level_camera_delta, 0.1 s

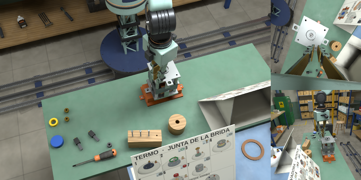R 67 1065 736, 0 100 -1, 58 0 -81, 15. Base. Camera 1286, -2 85 53, 100 3 0

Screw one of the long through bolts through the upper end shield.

R500500500500457500500 B500500500
